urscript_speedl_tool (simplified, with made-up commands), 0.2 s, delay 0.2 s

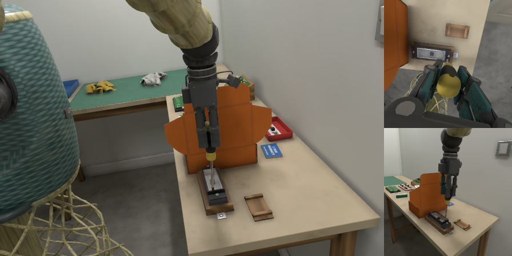R 2 325 643, 0 100 1, -5 1 -100, 31. Camera 549, -5 42 91, 99 12 0

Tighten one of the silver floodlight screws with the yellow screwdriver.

speedl(in_tool([0.000, 0.000, 0.000, 0.01, 0.00, -0.16]), a=5)
rq_move(206)
